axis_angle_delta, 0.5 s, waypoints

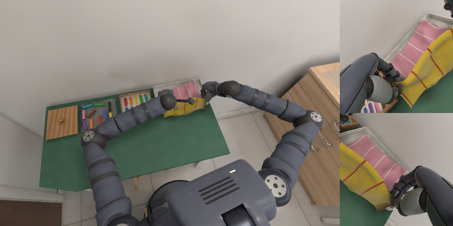R 553 -255 130, 0 0 -100, 98 20 0, 0, tips 17 44 122, 21 58 125, 4 57 124, -12 54 121, -28 55 109. L 562 -53 131, 0 0 -100, -96 27 0, 3, tips 15 -42 122, 21 -56 125, 4 -65 124, -13 -57 122, -28 -60 109. Base. Camera 111 105 924, 45 -16 -88, -28 -96 3

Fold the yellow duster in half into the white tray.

right position: 3.6 -0.1 -1.4; rotation: -0.09 -0.37 -0.93 0.4; thumb: 0.0 0.6 -0.2; index: 0.0 -0.5 -0.2; middle: 0.0 -0.2 -0.1; ring: 0.0 0.0 0.0; little: 0.0 0.1 0.0
left position: 3.6 -0.2 -1.5; rotation: -0.18 -0.06 -0.98 0.9; gripper: 0.0; thumb: 0.1 -0.7 -0.3; index: -0.1 0.6 -0.2; middle: 0.0 -0.1 0.0; ring: 0.0 -0.1 0.0; little: 0.0 -0.1 0.0
base: 0.0 0.0 -0.1
